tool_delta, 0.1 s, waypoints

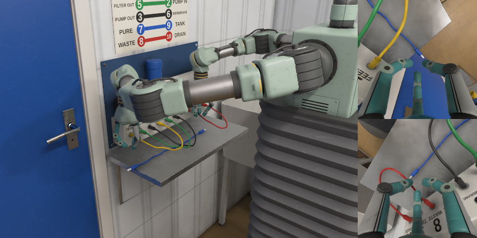R 89 525 1323, 0 100 -1, -89 0 46, 24, tips 0 -20 146, 17 10 147, -17 10 147. L -172 525 1027, 2 100 0, 60 -1 -80, 24, tips 0 20 146, 18 -10 147, -17 -10 147. Base. Camera 628, 0 39 92, 100 1 0

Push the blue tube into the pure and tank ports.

R515505532499502523500t500499500i500500500m500500499 L504497532501502475500t500500500i500500500m500499500
